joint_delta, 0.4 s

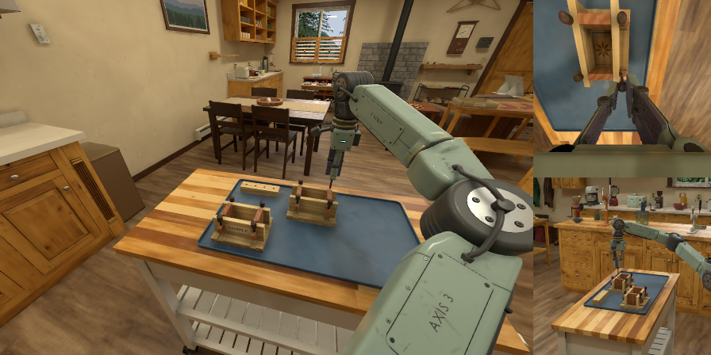R joints 46 112 -78 70 -73 108 -59, 796 -81 1051, 0 0 -100, 100 -4 0, 13. Torso joints 620. Base. Camera 243 18 1370, 82 17 -55, 20 -98 0

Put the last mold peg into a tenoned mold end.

R500499500504500499503495
